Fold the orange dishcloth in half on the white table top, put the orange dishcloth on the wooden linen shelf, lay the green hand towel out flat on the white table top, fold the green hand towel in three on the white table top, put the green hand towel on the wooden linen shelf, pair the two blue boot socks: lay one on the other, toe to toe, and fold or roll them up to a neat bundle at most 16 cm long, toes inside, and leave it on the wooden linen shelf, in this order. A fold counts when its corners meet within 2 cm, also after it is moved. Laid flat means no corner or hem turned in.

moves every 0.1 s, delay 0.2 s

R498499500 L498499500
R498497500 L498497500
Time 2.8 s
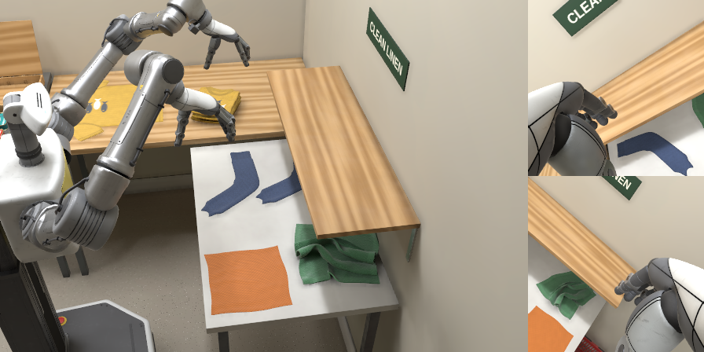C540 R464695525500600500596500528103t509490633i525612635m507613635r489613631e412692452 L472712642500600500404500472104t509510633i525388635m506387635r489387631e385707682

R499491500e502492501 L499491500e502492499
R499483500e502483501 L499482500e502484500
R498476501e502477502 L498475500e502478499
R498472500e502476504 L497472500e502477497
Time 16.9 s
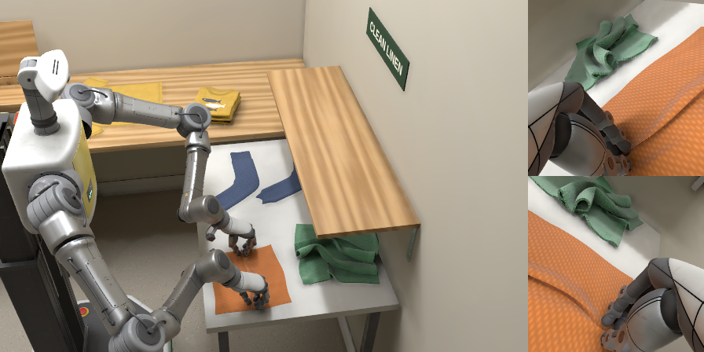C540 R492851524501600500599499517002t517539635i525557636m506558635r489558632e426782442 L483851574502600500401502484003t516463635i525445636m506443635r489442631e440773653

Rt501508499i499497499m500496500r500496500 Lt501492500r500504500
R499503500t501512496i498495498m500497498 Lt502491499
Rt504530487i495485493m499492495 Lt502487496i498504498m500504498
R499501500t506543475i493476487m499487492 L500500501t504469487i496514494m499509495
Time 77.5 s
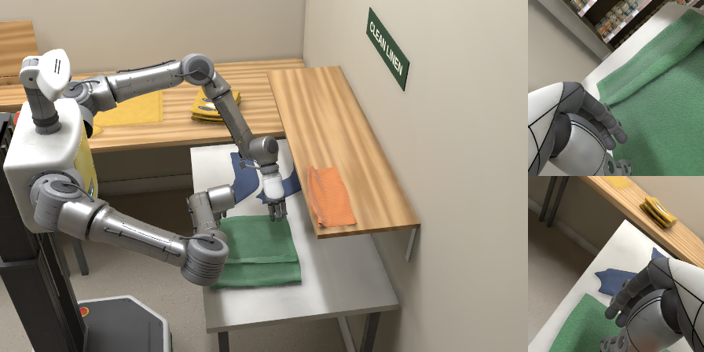C540 R461836594500600503485497599019t516532635i524567636m506568635r489569632e463762486 L510836601512599502479501598020t516467634i525432636m506431636r489430631e444726659

R511498450t500503499i500499499m500499499 L502498447501501501500t500499500i500501500m500501500e510502451
R511498450501500500500t500498500i500502500m500501500 L501498447501501502500t500499500i500501500m500501500
R511499450m500501500 L501498447t500492498i500505499m500504499
R510504452501500501500 L501503449501500501500t500500501i500499500m500501500
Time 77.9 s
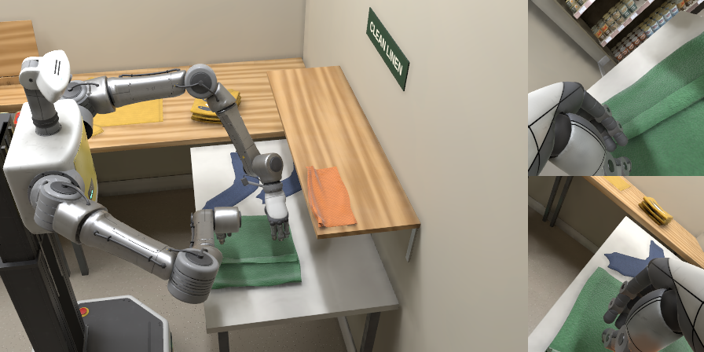C540 R467835572500600505485495599007t517540633i524562634m506565635r489566632e458754468 L511835578509600503480498598014t516465634i524435635m506433635r489434631e449725640

R509511456 L502511453501501501500t500496499i500502499m500502499e501527461
R506521466 L502520464t499504501i500497500m500499500e501541474
R503529481 L501529481i500498500m500499500e499546488
R500529493 L500529493i500498501e497542496
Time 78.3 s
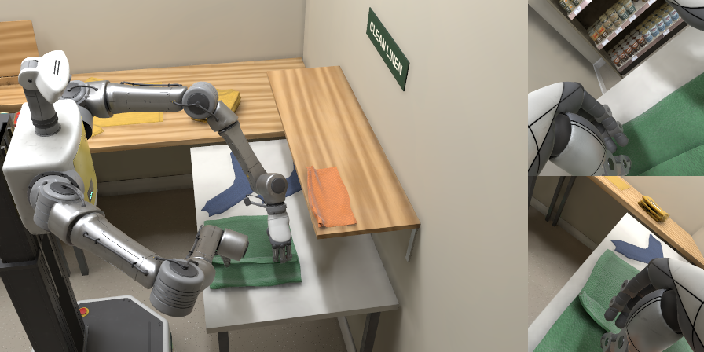C540 R471839552499600507485493599014t516536634i524566635m506566635r489566632e451747454 L512838556506600505481496598010t517462634i525437635m506435635r489434631e451730620

R499522499 L499522500e497534501
R499512500 L498512501
R498504501
Rt500504499i500499500r500497500 L498502502
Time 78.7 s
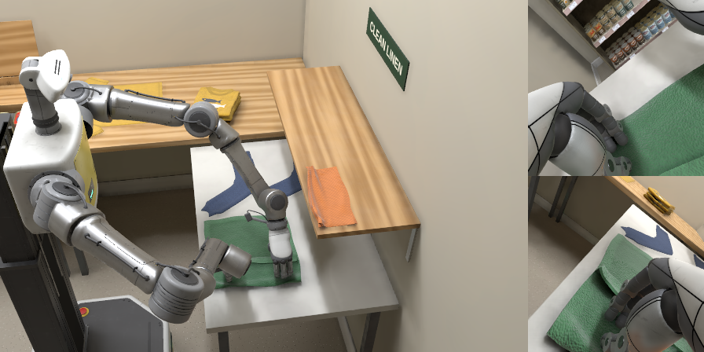C540 R472850548498600507485493599014t516536634i524566635m506566635r489566632e450752454 L513849553506600504481497598014t516464634i525435635m506434635r489434631e450746618

R499502501500500500500t501510497i500495498m500498499r500495500 Li501499500
Rt501516495i499492497m500496498 Lm501499501
Rt501514496m500496499 Li501498500
Rt500510497 Li500498501
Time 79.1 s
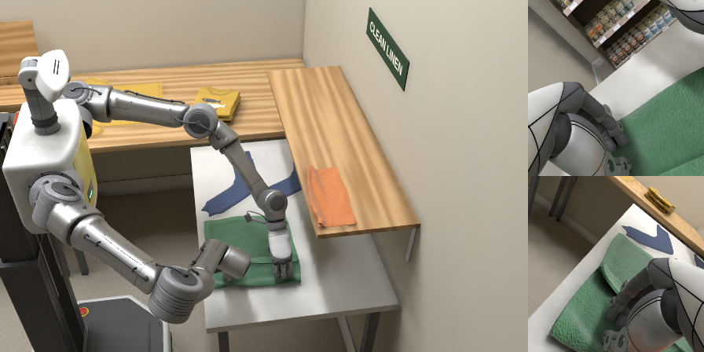C540 R472850548499600507485493599007t517541632i525564634m506565634r489563632e450753454 L512850553507600504481497598014t516465634i525435635m506435635r489434631e450747618

Rt500506498
Rt499504499i500498500r500499500 Li500498501
Rt499500500i500500501m500499500r500498500
Rt499497501i501502501 Li500497501
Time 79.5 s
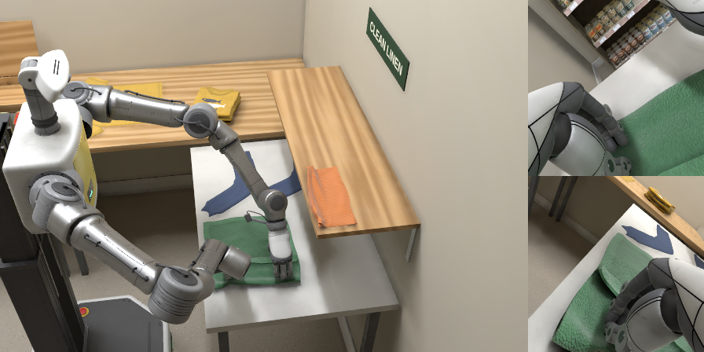C540 R472850548499600507485493599000t518548631i524559633m506563634r489562632e450753454 L512849553507600504481497598014t516465634i525435635m507435635r489434631e450747618

Rt499497501m500500501 Lt500500501m499499501
Rt499496502i501502501
Rm500501501 Li500496501m499498501r500499500
R498500502t498490503i501509503m500508502r500507502 Lt499505500i501492501m500494500r500496500
R498500503t494469505i501529505m500522504r500525504 L498502504t498510500i501487501m500490500r500492500
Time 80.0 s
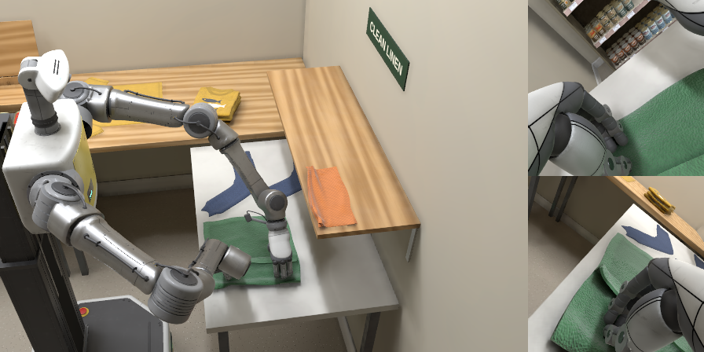C540 R472850548499600507485493599000t518545632i524560634m506562634r489560632e450753454 L512849553507600504481497598014t516464635i525435635m506434636r489434631e450747618

R498501504t492451502i500543503m500545502r500541502 L498501505t498515500i500482500m500485500r500490500e500507504
R499501504t492452500i500544499m500540501r500544498 L498501505t497518499i500478500m500482500r500489500e499507505
R499503503t492449493i499536493m500533497r500531496 L498502505t497520498i500477499m500481499r500489500e499507504
R498505502t495462489i499517495m500519496r500516496 L499502504t497520497i500478498m500481498r500489500e499506503
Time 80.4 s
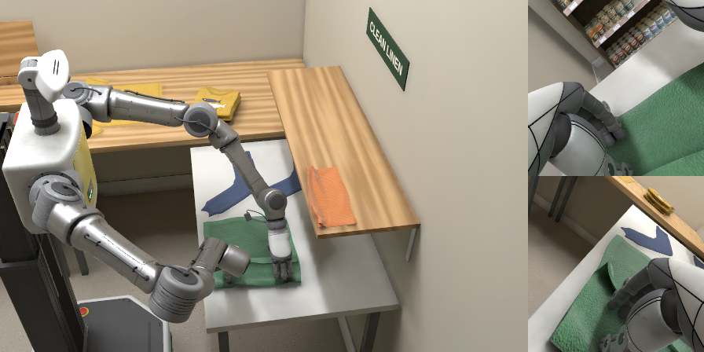C540 R472849550499600507485493599053t514523637i525593639m507592638r489591636e450753454 L512849554507600504481497598033t515474635i525425635m506424635r489425631e450748619

R498504502t497473490i500504499m500507498r500505498 L499501504t497519497i500480497m500482498r500489500e499505503
R498501503i500497501m500500499 L498501504t497517497i500482497m500483498r500489500e499506503
R498499505t499495498m500496501 L497500505t498516498i500484498m500484499r500489500e499506504
R497499505t500499499i500498501 L497500505t499503501i500486498m500485499r500489500e499505503
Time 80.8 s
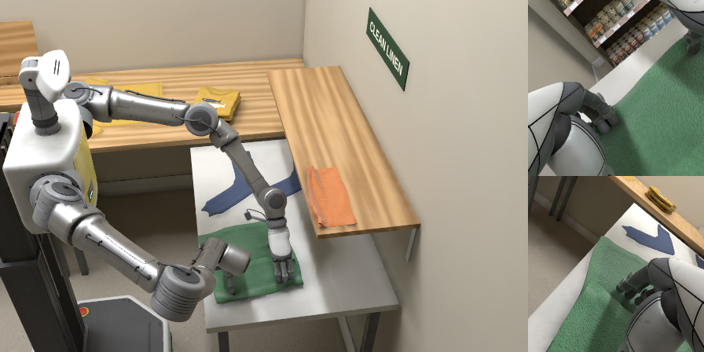C540 R472850551499600506485494599103t507477628i525615634m507616634r489614631e451753455 L512850555507600504481497598080t511497632i524400633m506402633r489411632e450749622

R498499505t500502501 L498499505t500500503i500488499m501487500r500489500e499505502
R498500505t500503501 L498499505t500499503i500490499m501488500r500489500e500505501
R498500505t501507503 L498499505t499505501i500495500m501489500r500490500e499505503
R497500504t501509503 L498500504r500492500e499507502
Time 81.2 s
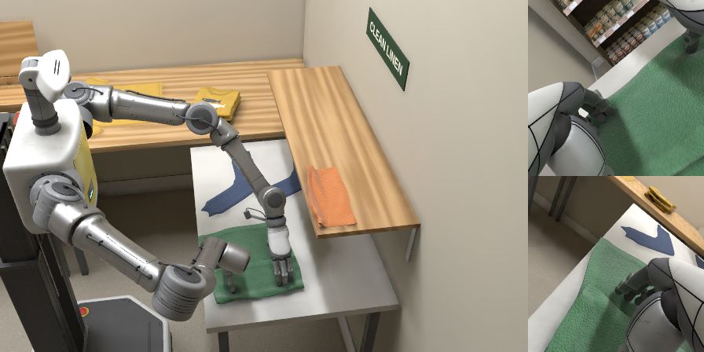C540 R471850552499600506485494599103t507477628i525612635m507613635r489614631e451754456 L512850557507600504481497598104t510505633i524382631m506384632r489397632e450750624

R498499504t501510504 L498500504i500504502m500497501e499506501
R498500504t501511504 L498499504t500501500i500508503m500501501e499506502
R498500505t501511504 L498499504i500510504m500504502
R497501505t502512504 L498500505i501511504m500507502
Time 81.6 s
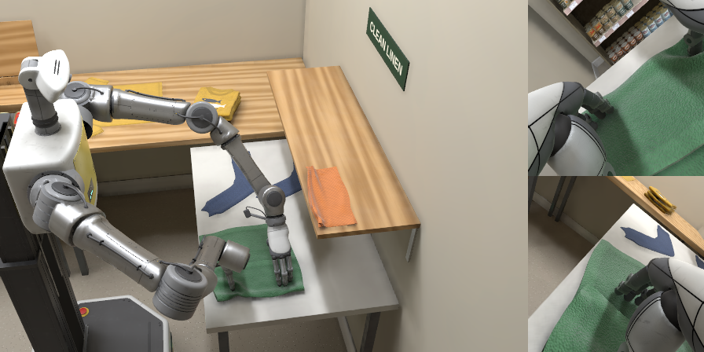C540 R471850553499600506485494599103t508483630i525612635m507613635r489614631e452754457 L512850558507600504481497598104t509510633i524379631m507375633r489387632e450750626

R497501504t502512504 L498500505i501511503m499508502
R497501504t501511503 L498500505i501511503m499508502
R497501505 L498500505i500510502m499507501
R497502505t501508502 L498501504i500509502
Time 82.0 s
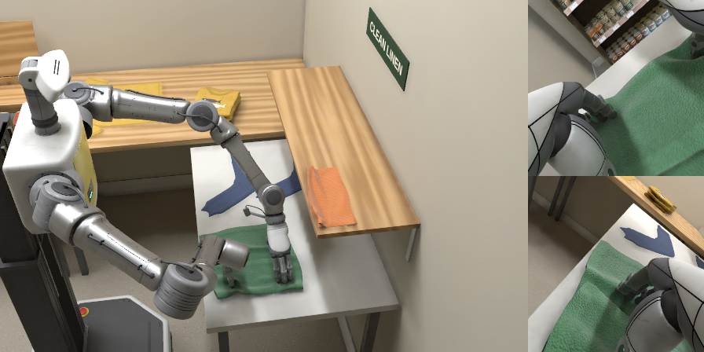C540 R471850555499600506485494599103t509490633i525612635m507613635r489614631e452754458 L511849559507600504481498598104t509510633i525390635m507383635r489387632e450750628

R497502505 L498501504i500508502m499503500
R497502504 L498501505i500507502
R497502505 L498501505i500507502
R497502505t501506501 L499501505
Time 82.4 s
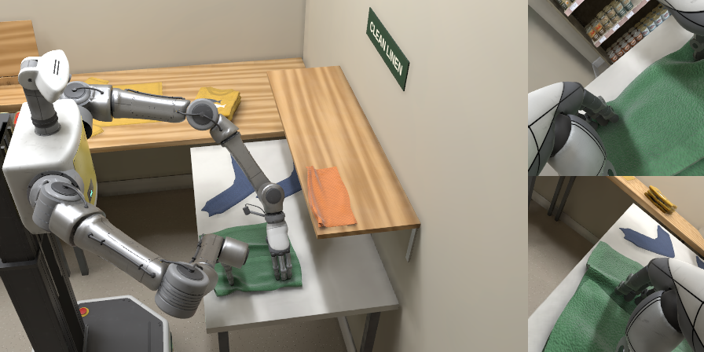C540 R471850556499600506485494599103t509492634i525612635m507613635r489614631e453755459 L511849561507600504481498598102t509510633i524395636m506388635r489387632e450750630

R497502505t501505501 L499501505
R498502504 L498501506
R498502504 L498501505i501504501m500499501
R497502504 L498501505i501503500m500499500
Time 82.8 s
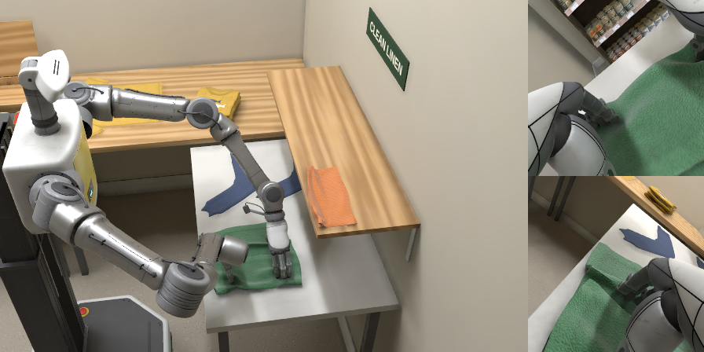C540 R471850558499600506485494599103t509492633i525612635m507613635r489614631e453755460 L511849562507600503481498598101t509510633i524397637m506389635r489387632e450750631

R497502504 L498501505i501502500m500498500
R497502505 L498501505i501502500
Rt501505501 Li501501500
R497502503t501504501 L499501503
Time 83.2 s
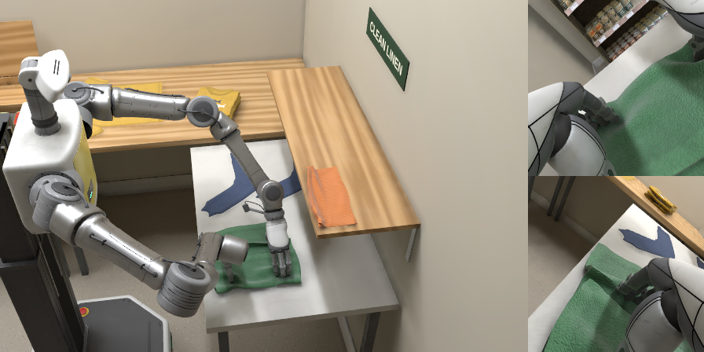C540 R471850559499600506485494599103t509491633i525612635m507613635r489614631e453756460 L511849564507600503481498598102t509510633i524396637m507388636r489387632e450749633

Rt500503500 L499501503m500499500
Li500504501
Lm499499500
Li500505501
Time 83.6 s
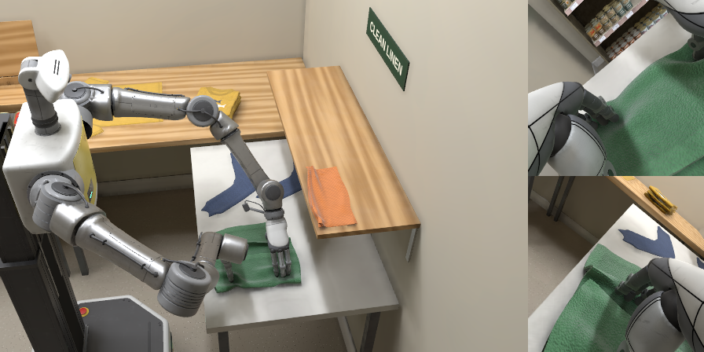C540 R470850560499600506485494599103t509490633i525612635m507613635r489614631e454756461 L511849564507600504481498598103t509510633i525394636m507387636r489387632e450749633

R498501501 Li500505501
R498493501 L499492502i500505501
R498481502 L499480502
R496474508e504485502 L499474509i500504501
R493474516500500500500t500498500 L498474518500499499500i500492499m500501500
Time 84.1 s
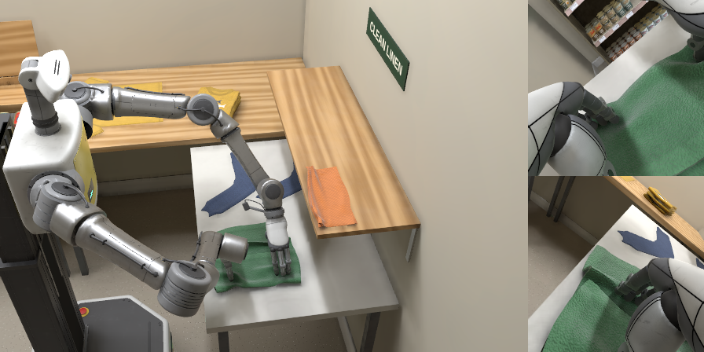C540 R470848560499600506485494599103t509493633i525612635m507613635r489614631e454756461 L511847565507600504481497598101t509510633i524398637m506387636r489387632e450748634

R491480528499500500500t499496500 L498480531499499499500i501489498
R490488537 L498488541498499498500m501501500
R488493541498500500500 L498494546498499498500
R488494541498500499500 L498495546499499498500
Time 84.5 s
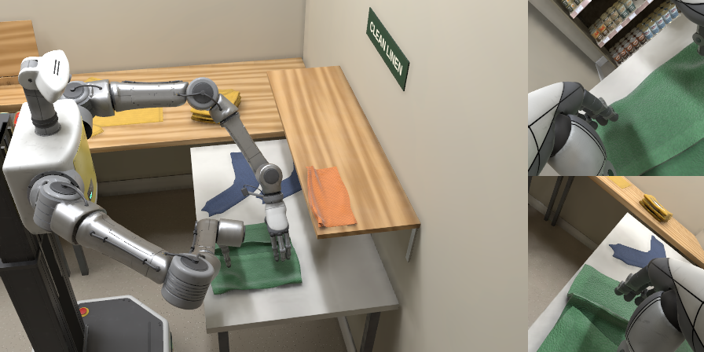C540 R468839568499600506485494599103t509490633i525612635m507613635r489614631e456752463 L510838574508600504480498598104t509510633i525390636m506387636r489387632e450738642

R488493541499500499500 L498494545499499498500i500498499
R487494540499500499500 L497493544499499498500
R489494534499500499500 L498495539499499498500
R492495526 L499496530499500498500
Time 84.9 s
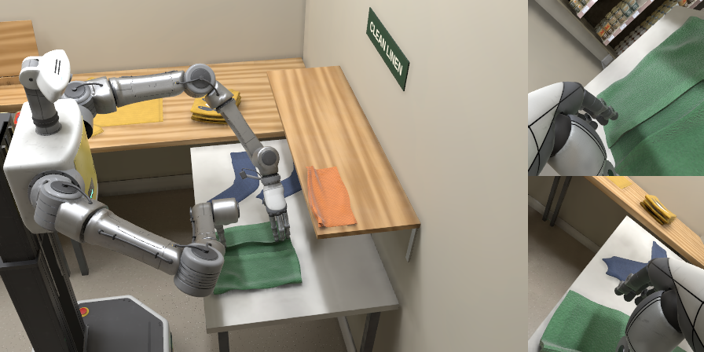C540 R463836586499600503485497599103t509490633i525612635m507613635r489614631e460757475 L510836593512599502478501598104t509510633i525391636m507387636r489387632e445736659

R495497515500500500500 L498498517
hold
hold
hold
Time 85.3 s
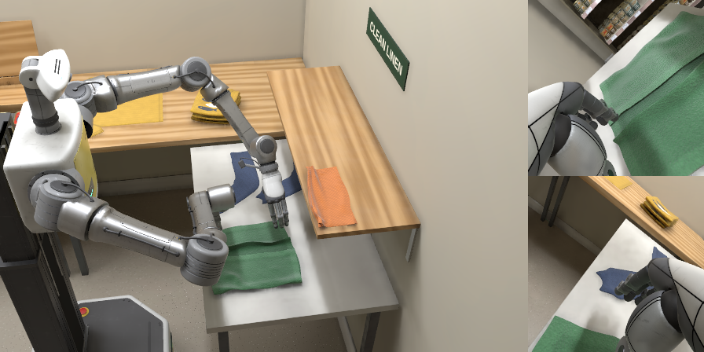C540 R461835595500600501485499599103t509490633i525612635m507613635r489614631e463760485 L510835604514599500478503598104t509510633i525392636m507387636r489387632e440737669

hold
R498500500t500503501i500499500m500498500r500497500 Lt501496501i500497499m500502500r500502500
R498501500t501506501i500495500m500494500r500493500 L499500500t501492501i500501499m500506500r500506500
Rt501509501i500492500m500491500r500490500 L499500500t502490501i500504499m500509500r500509500
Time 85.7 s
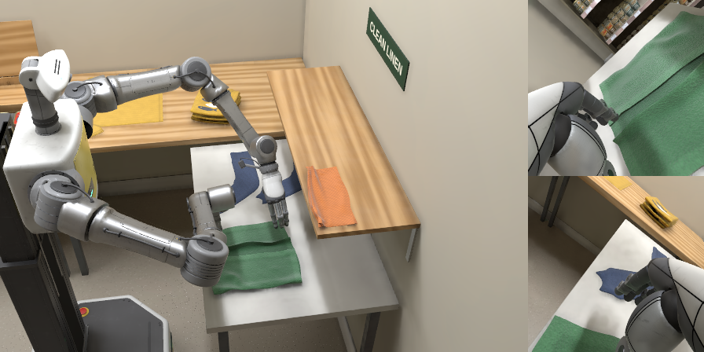C540 R461835595500600502485498599103t509490633i525612635m507613635r489614631e463760485 L510835604514599501478503598104t509510633i525392636m507387636r489387632e440736669

Rt502511500i501493499m500489500r500489500 L499501500t502490500i500506499m500511500r500510500
R498500499t502510500m500489500r500489500 Lt502491500m500511500r500511500
R498501499t502509500i500496499m500489500r500489500 L499500500t501491500i500505499m500511500r500511500
R498501499t501509500i500493500m500489500r500489500 L499500500t502491500i500507500m500511500r500511500
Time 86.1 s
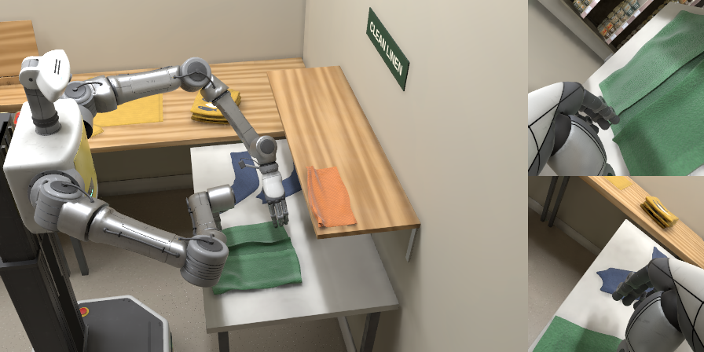C540 R460835595500600502485498599084t510501634i525601636m506602635r489602631e463761485 L510835604514599501478503598083t511498634i525399636m507398635r489397632e440737669

Rt502510500i500491500m500489500r500489500 Lt502490500i500510500m500511500r500511500
R498500499t502510500i500489500m500489500r500489500 L499500500t501491500i500511500m500511500r500511500
R498501499t502509500i500489500m500489500r500489500 L499500501t501491500i500511500m500511500r500511500
Rt502509500i500489500m500495500r500495500 L499501501t501491500i500511500m500505500r500505500
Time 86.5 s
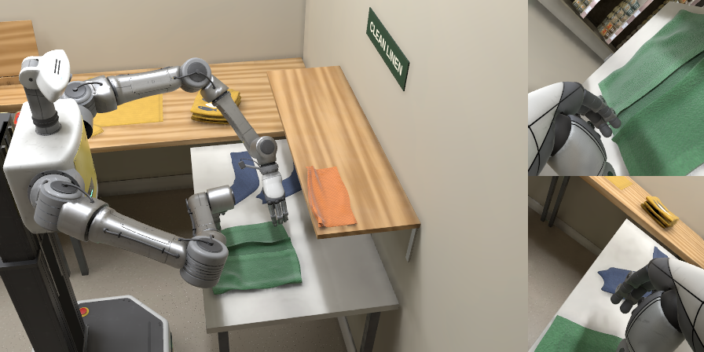C540 R460836595500600502485498599062t512512634i525592636m506588635r489588631e462761485 L510836604514599501478503598061t512487634i525408636m507412636r489411632e440737669

Rt501508500i500489500m500495500r500495500 Lt501492500i500510500m500505500r500505500
R498500500t500502500i500495500m500496500r500497500 L499500500t500497500i500505500m500504500r500504500
R498501499t500503500i500496500 L499500500t500501500m500501500
R498501499t500503499i500497499 Lt500494499i500505499m500503499
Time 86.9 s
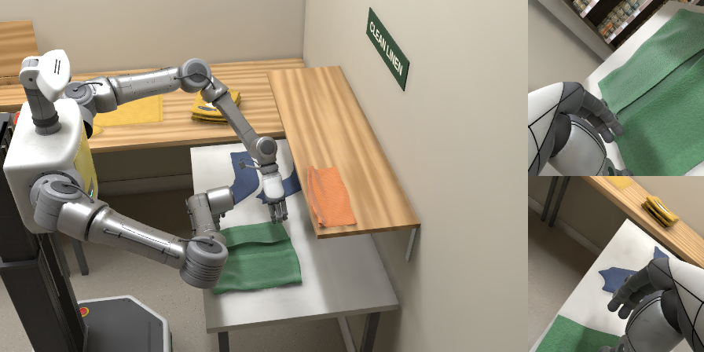C540 R460836595500600502485498599040t514523634i525579636m506580635r489579631e462762485 L510836605514599501478503598040t514477634i525421636m507420636r489420632e440738669

Rt501511498i499493499m500497499 L498501500t500499500i500502500m500501500
R498500500t500501500i500499500m501500500 Lt500495499i500503499m500502499
R498501499i500502501m500501500 L499500500t500502500i500499500m500500501
R498501499m500501500 L499500500t500501500
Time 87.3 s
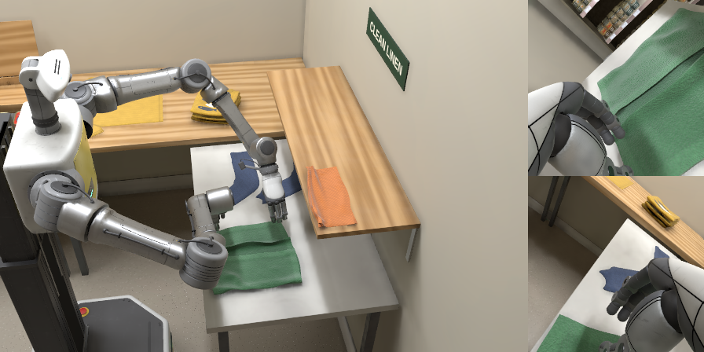C540 R460837595500600502485498599030t515529633i524573635m506576635r489577631e462762485 L510837605514599501478503598034t515474634i525424635m507423635r489423632e440738669

R497502499500499500500i500502500 L499502501
R493509497500496500500 L499509503500500501500
R488518494500492500500 L498517506499500502500m500500499
R488524494500492500500 L498523506499500502500
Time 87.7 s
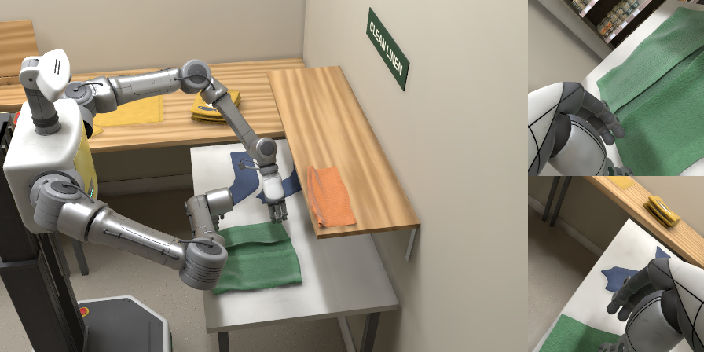C540 R459838594500600502484498599035t514525634i525577636m507577635r489577631e462763485 L510838605514599501478503598035t514475634i525424635m507423636r489423632e440739669

R490525495500494500500e500506506 L499524505500500502500
R493521497500496500500e500505506 L499520502
R497515499 L499515501
R498508500 L498507499
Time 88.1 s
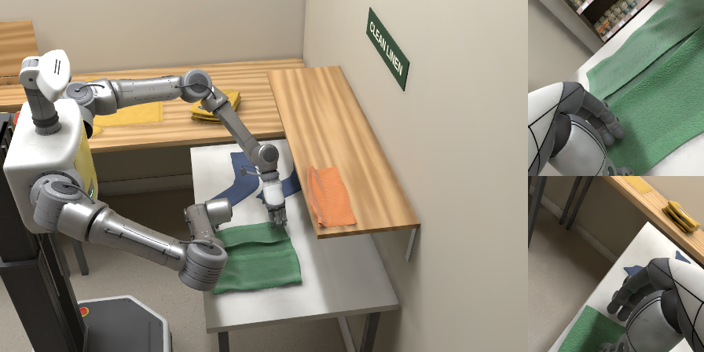C540 R455848592499600502474498596035t514525634i525577635m507576635r489577631e461765486 L509848608510599500478502598035t514475634i525424635m507423635r489423632e440747668

L498502499
Rm500501501
hold
Rt500502500i500499500m500500501r500499500 Lt500499500m500501500r500503500
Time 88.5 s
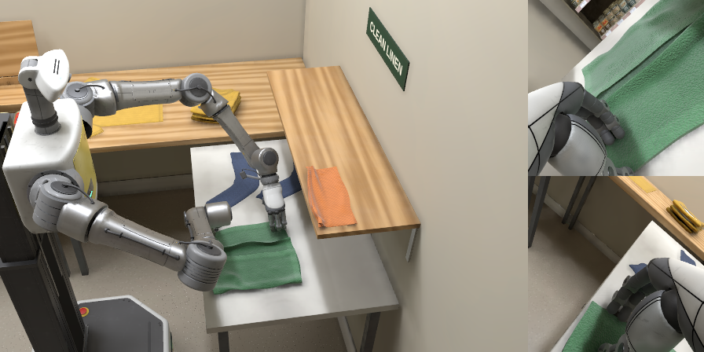C540 R454851592500600502473498596036t514524634i525577635m507576635r489577631e461767487 L509850607511599500478503598035t514475634i524424635m507423635r489423632e440751667

R500502499t501505500i500495500m500496500r500496500 L500501501t501496500i501503500m500504500r500506500
Rm500495500
Ri500495500m500495500r500496500 Lt501496500m500504500r500506500
Rt501504500i500495500m500496500r500496500 Lt501496500i500503500m500504500r500506500
Ri500495500m500496500r500496500 Li500503500m500504500r500506500
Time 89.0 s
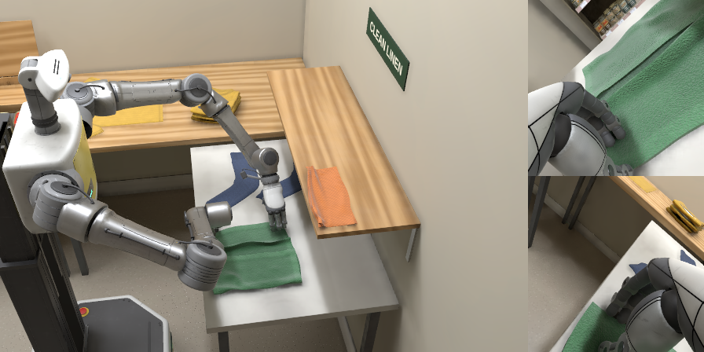C540 R455851592500600502473498596029t515527634i525572635m506572635r489574631e461767487 L510850608511599499478503598029t515472634i525426635m507427635r489428632e440751667

Rt501504500i500495500m500496500r500496500 Lt501497500i500503500m500504500r500506500
Rt501504500i500495500m500496500r500496500 Lt500497500i500503500m500504500r500506500
Rt501505500i500495500m500496500r500496500 Lt501497500i500503500m500504500r500506500
Rt501505500i500495500m500496500r500496500 Lt501497500i500503500m500505500r500506499
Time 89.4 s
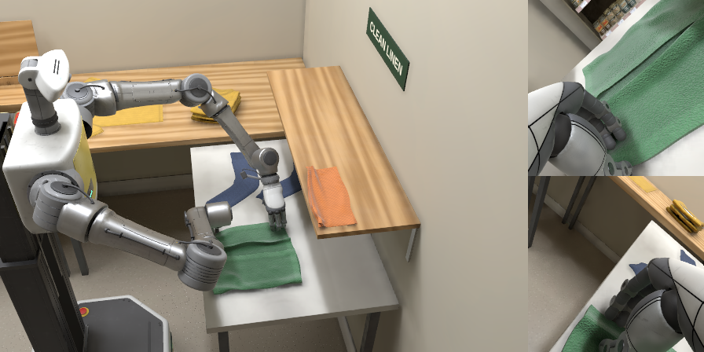C540 R455851592500600501473498596021t515529634i525567635m506567635r489569631e461767487 L510850607511599499478503598022t515468634i525429635m507431635r489436632e440751667

Rt501505500i500495500m500496501r500496500 Lt501496500i500503500m500505500r500506499
Rt501505500i500495500m500496501r500496500 Li500503501m500505500r500506500
Rt501505500i500495500m500496500r500496500 Lt501496500i500503501m500505500
Rt501505500i500494500m500495500r500496500 Lt501496500i500503500m500506499r500505500
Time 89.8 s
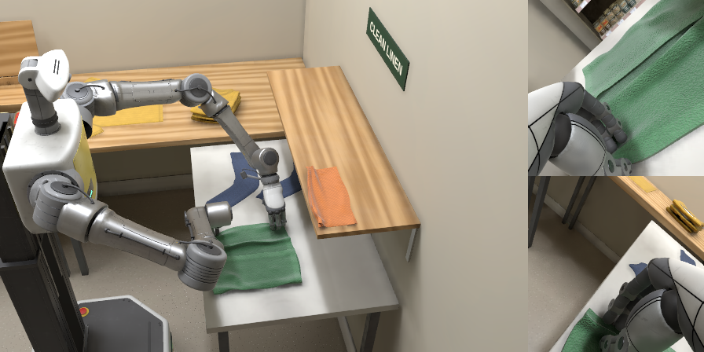C540 R455851592500600502473498596012t516533634i525561636m506562635r489564631e461767487 L510850608511599499478503598015t516465634i525432635m507436635r489443631e440751667

Rt501505500i500494500m500495500r500496500 Lt501495500i500505500m500506499
Rt501504500i500493499m500495500r500496500 Lt501495500i500505500m500506500
Rt500502499m500494499r500495500 Lt501495500m500505500
Rm500494499r500495500 Lt501494500i500505500m500506500
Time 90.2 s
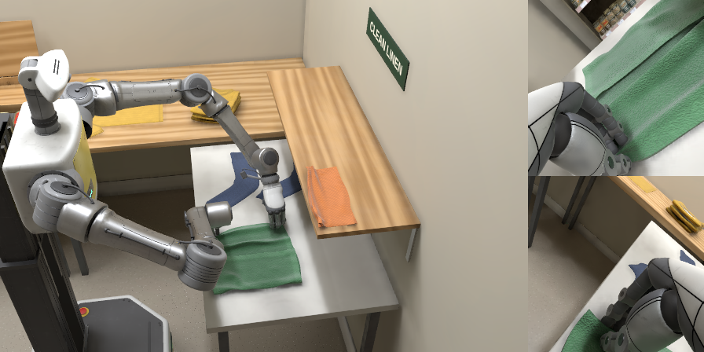C540 R455850592500600502473498596005t516536635i525556636m507558636r489559631e461767487 L510850608511599499478503598007t516462635i525437635m507441636r489448631e440751667

R500502500500501500500t501509498i499496499m500498499r500494500 L500500501t500497499i500505500m499507499
R503492506500504500500t502519495i497491497m499497498 L502491502501500497500i500506500m499503499
R505481513500506500500t503528490i496487494m499495496 L504480502501500495500i500507500
R505473518500508500500t503529489i496486494m499492496 L506473502501500494500i500506499
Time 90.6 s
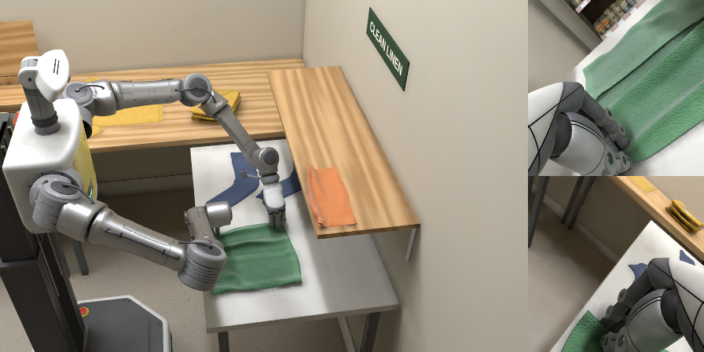C540 R455850593500600502474498596003t516535635i526554636m507555636r489553631e461767487 L510850608511599500478503598004t516462636i525441636m507444637r489449631e440750667

R504473517500508500500t503528489 L505473502501500495500t501492498i499503499m500505498
R502483510t503527490 L502482501500500497500t502482495i498507497m500508497
R500494503t503528489 Lt503473490i497510495m500511495
Rt503528489 Lt504471488i497512494m499511494
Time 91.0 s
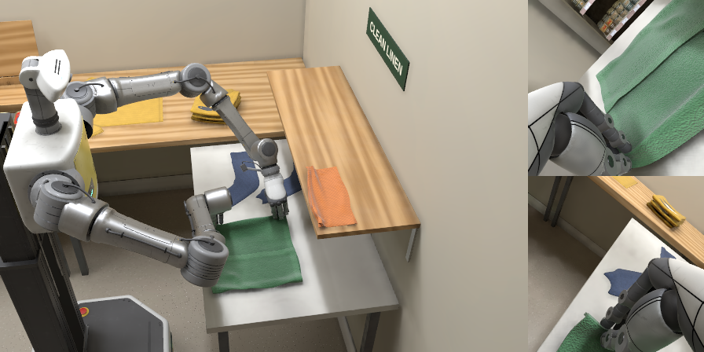C540 R457840600500600502484498599001t516537635i525553635m506556636r489552631e462766489 L513840609519598501478503598002t516463635i525447635m506444637r489449631e439743670

Rt503528489i496486494 Lt504471488m499512494
Rt503528489 Lt504471489
Rt503528489 Lt503471489
Rt503528489i499485493 Lt503471489
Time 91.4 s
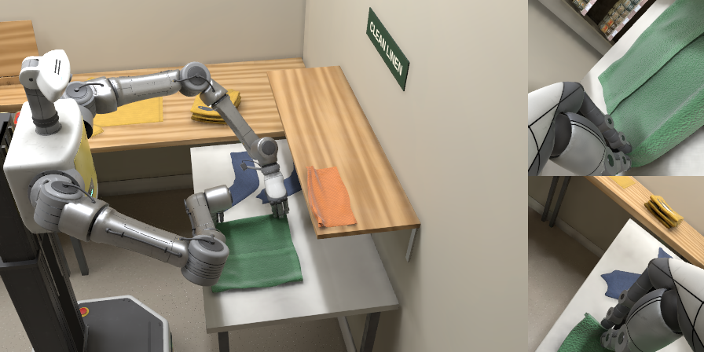C540 R458840600499600502484498599001t516537635i523553635m506555636r489552631e462766490 L513839609519598501478503598000t517461635i525447635m508444637r489449631e439742671

R499499500500501500500t503528489 Lt503472489
Rt503528489 Lt503472489
Rt503528489 Lt503472489m497513494
Rt503527489 Lt503472489
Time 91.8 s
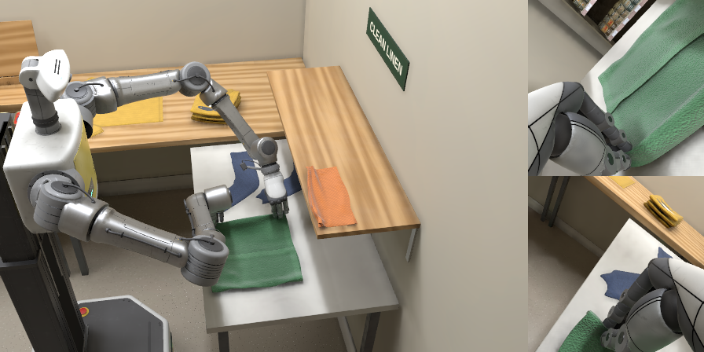C540 R458840600499600502485498599001t516538635i522554636m506555636r489552631e462766490 L513839609519598501478503598000t517460635i526446636m509443637r489449631e439742671

Rt503527489 Lt503472489
Rt503527489 Lt503472489
Rt503527489 Lt503472489
Rt503527489 Lt503472489
R499495495t503527489 L500495495501500498500t503472489
R501487487t503527489 L500486487501500495500t503472489
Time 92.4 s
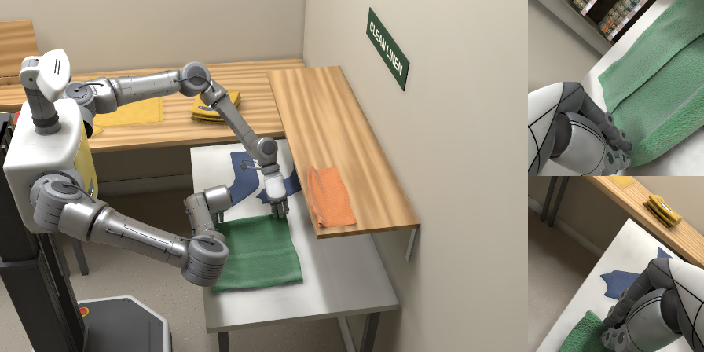C540 R458840600499600502485498599001t516538635i522555636m506555636r489552631e462766490 L513839609519598501478503598000t517460635i526446636m507443638r489449631e439742671

R502478478t503527489 L501477478501500492500t503472489
R503470470t503527489 L501471470502500490500t503472489m499514493
R504468463503500500500t503527489 L503469462503499490500t503472489i495514494
R505474457506500501500t503527489 L504474456505499492500t503472489
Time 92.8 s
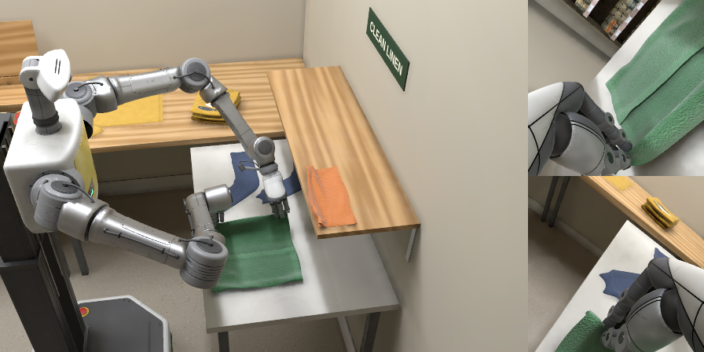C540 R458833593500600502485498599001t516538635i522555636m506555636r489552631e462762485 L514833602527596502479504598000t517459635i526446636m507443638r489449631e439739671

R506484453509499502500t503527489 L505484453506498495500t503472489
R507495450511499502500t503527490 L506494451507498498500t503472488i499516493
R506507451512500502500t503527490 L507505452507498501500t503472488
R505517455511500503500t503527490 L507515456506498503500t503472488
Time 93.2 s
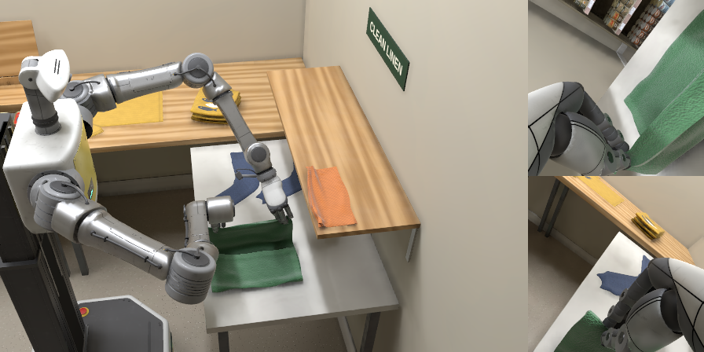C540 R462824575499599513484487598001t517538635i522555636m506556636r489552631e457751465 L517824584536593510476499597000t517459635i522445636m509442638r489449631e445727658

R505523462509500502500t503527490 L506521462505497505500t503471488i493511495
R504525469508500501500t503526490 L505523469505498506500t503471488
R502524474508500502500t503526489 L504522474504499507500t503471488
R501522478507500502500t503526489m500491495 L503521478503499507500t503471489i494512495
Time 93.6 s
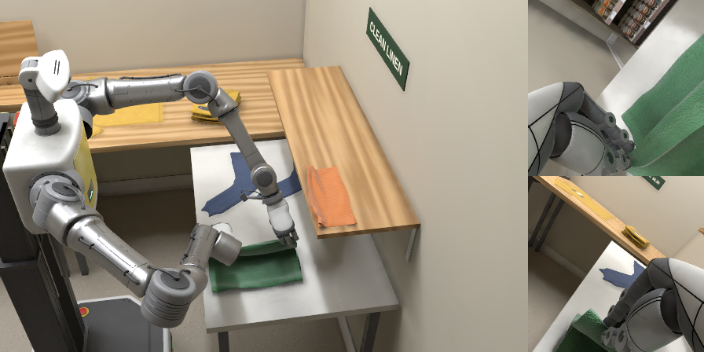C540 R464832557496596528485471595000t517539635i522556636m506556636r489552631e447749448 L520831566529594519474489596000t517460635i528448635m510442638r489449631e450725631

R501521482506500501500t503526489 L503520482503499508500t503471488
R501522483506500501500t503526489 L503520483502499508500t503471488i494513494e495544468
R501518486505500501500t503526489 L502516485502499506500t504471488e493546479
R500509493t503526489 Lt504471488i496514494
